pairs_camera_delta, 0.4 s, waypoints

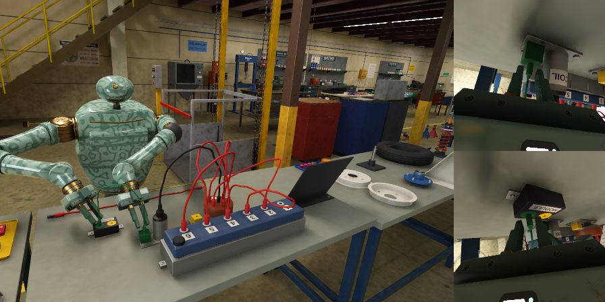R -479 247 986, 61 79 -1, 35 -26 90, 23. L -302 258 960, 42 85 -30, 77 -16 62, 22. Base. Camera 627, 6 -95 -31

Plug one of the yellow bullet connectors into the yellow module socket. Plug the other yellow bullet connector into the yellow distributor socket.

R: position x=-51 y=-74 z=+3 rotation rx=+1.6 ry=-3.4 rz=+2.9 | L: position x=-24 y=-81 z=+40 rotation rx=+2.1 ry=+3.0 rz=+2.6 | base forward=+0 left=+0 turn_left=+0.0
